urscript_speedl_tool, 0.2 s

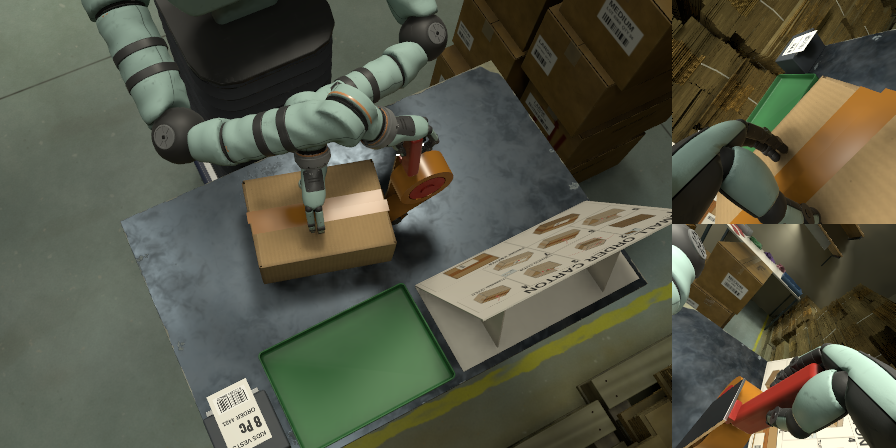R 148 992 542, 14 99 4, 97 -15 19, 15, tips 8 26 104, 20 52 104, 5 55 105. L -21 1176 503, 0 100 -1, -19 1 98, 63, tips 13 -1 104, 18 -77 105, 3 -78 105. Base. Camera 2092, 2 93 37, 100 -2 0

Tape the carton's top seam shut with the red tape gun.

speedl(in_tool([-0.002, -0.009, 0.000, 0.33, 0.00, 0.00]), a=5) # right
rq_move(252) # right
set_thumb([0.008, -0.002, 0.003]) # right
set_index([0.000, 0.000, 0.000]) # right
set_middle([0.000, 0.000, 0.000]) # right
speedl(in_tool([0.000, 0.000, 0.000, 0.00, 0.00, 0.00]), a=5) # left
rq_move(60) # left
set_thumb([-0.003, 0.005, 0.001]) # left
set_index([0.000, 0.000, 0.000]) # left
set_middle([0.000, 0.000, 0.000]) # left
set_base([0.000, 0.000, 0.00])
